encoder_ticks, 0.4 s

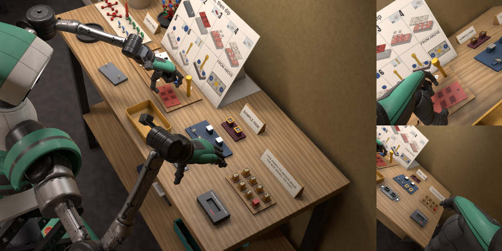R joints -48 77 107 112 95 -99 10, 365 -472 261, 0 0 -100, 100 0 0, 96, tips 15 -12 123, 21 106 124, 4 106 125, -13 107 122, -28 104 102. L joints 105 30 -94 91 69 -58 57, 610 -2 38, -6 -16 -99, -97 24 2, 41, tips 15 -9 117, 15 -85 118, 6 -44 74, -10 -40 66, -22 -40 60. Torso joints 178. Base. Camera -129 -1064 1292, 41 52 -75, 79 -61 1
1502,2929,3267,3319,3132,921,2159,96,15,-12,123,21,106,124,4,106,125,-13,107,122,-28,104,102,3242,2389,984,3083,2832,1389,2702,41,15,-9,117,15,-85,118,6,-44,74,-10,-40,66,-22,-40,60,178,0,0,2048

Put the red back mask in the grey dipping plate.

1502,2929,3267,3319,3132,921,2159,96,15,-12,123,21,106,124,4,106,125,-13,107,122,-28,104,102,3238,2384,983,3078,2825,1394,2706,41,15,-9,117,15,-85,118,6,-44,74,-10,-41,66,-22,-40,60,178,0,0,2048
